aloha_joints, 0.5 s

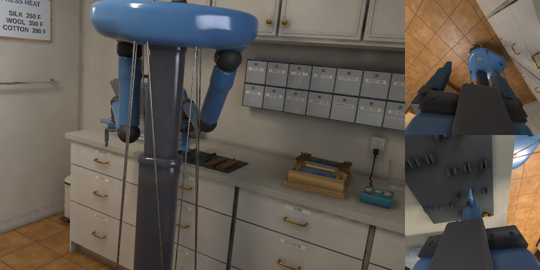R joints -28 25 78 0 -103 141, 525 20 85, 0 0 -100, -92 40 0, 3. L joints 30 -14 127 0 -113 -15, 300 343 91, 0 0 -100, 26 -97 0, 94. Torso joints 824. Base. Camera -1530 -348 591, 97 13 -21, 15 -99 9
[0.524, -0.249, 2.214, 0.001, -1.966, -0.262, 1.00, -0.486, 0.430, 1.369, 0.000, -1.794, 2.464, 0.03, 0.824, 0.000, 0.000, 0.000]

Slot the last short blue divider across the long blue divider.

[0.524, -0.248, 2.213, 0.000, -1.966, -0.262, 1.00, -0.366, 0.260, 1.840, -0.002, -1.943, 2.118, 0.00, 0.824, 0.000, 0.000, 0.000]
